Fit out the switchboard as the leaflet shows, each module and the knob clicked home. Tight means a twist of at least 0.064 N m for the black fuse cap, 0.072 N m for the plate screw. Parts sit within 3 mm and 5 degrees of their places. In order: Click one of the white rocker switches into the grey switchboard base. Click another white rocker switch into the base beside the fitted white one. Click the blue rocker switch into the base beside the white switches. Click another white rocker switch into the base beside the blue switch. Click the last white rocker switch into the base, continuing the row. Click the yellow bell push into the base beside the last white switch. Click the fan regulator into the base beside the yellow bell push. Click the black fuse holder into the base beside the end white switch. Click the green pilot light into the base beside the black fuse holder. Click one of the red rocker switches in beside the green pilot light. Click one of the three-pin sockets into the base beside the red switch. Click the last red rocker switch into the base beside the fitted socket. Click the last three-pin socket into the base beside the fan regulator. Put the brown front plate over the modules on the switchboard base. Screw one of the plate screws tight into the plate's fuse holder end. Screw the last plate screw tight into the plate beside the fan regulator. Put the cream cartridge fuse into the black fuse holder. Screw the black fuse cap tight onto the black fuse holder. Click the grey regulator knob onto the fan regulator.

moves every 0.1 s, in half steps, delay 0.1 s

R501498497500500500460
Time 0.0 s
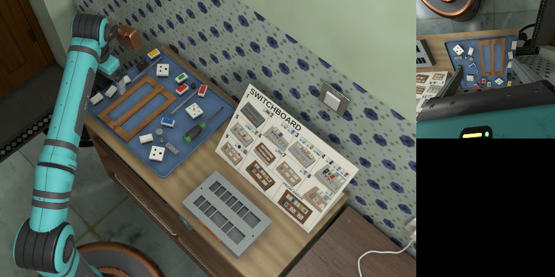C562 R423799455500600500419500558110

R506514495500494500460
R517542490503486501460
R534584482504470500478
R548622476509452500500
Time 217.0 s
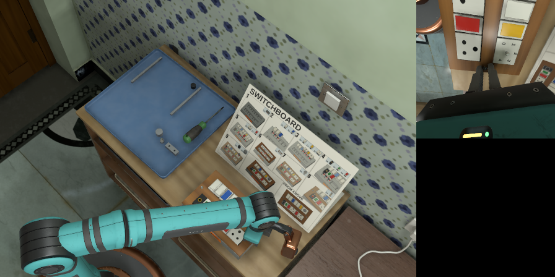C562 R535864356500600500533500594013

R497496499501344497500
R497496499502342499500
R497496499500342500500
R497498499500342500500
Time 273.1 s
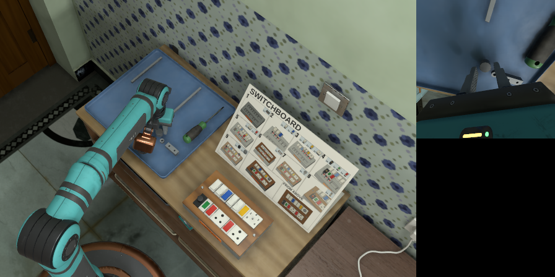C562 R456871453500600500598500481037

hold
R499502498500500500464
hold
hold
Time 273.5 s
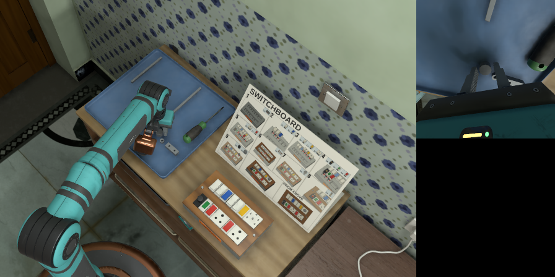C562 R456873453500600500598500481026

hold
R499494498
R499470498
R503442497
R516406482
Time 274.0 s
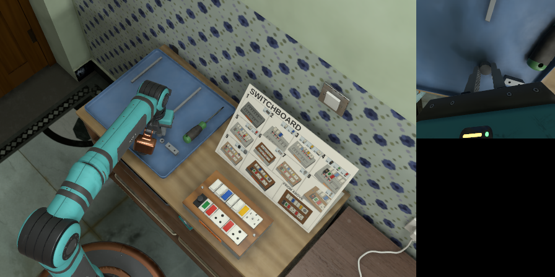C562 R456871453500600500598500481025

R537384461
R565394430
R591420401
R608454382
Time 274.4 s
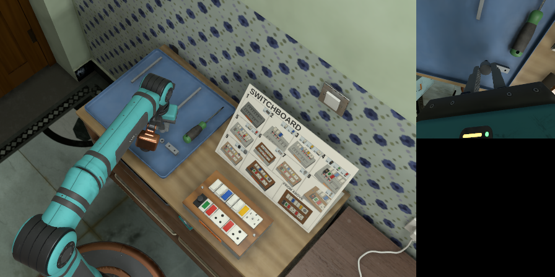C562 R462856447500600500598500481025

R619478372
R622492369
R624498368
R626498367
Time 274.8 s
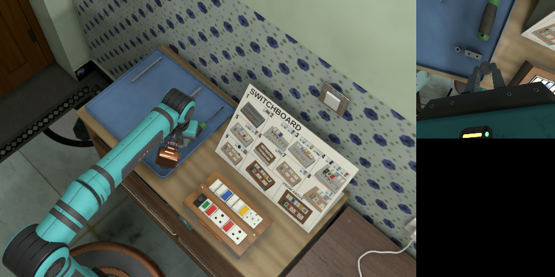C562 R479852429499600500598501481025

R625498365
R625500365
R625500365
R625500365
